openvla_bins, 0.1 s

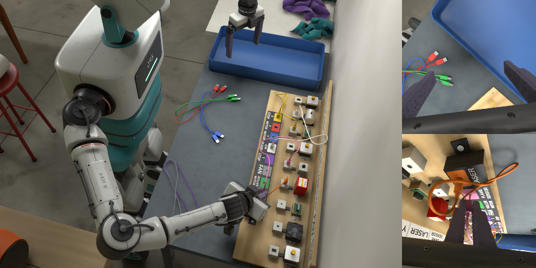R 197 191 1176, 46 -1 89, -76 -52 39, 12. L 165 -343 1441, 0 60 80, 82 -46 34, 128. Base. Camera 1124, 1 -60 -80

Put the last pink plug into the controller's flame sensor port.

128 129 129 128 128 128 0 128 128 128 128 128 128 255 128 128 128
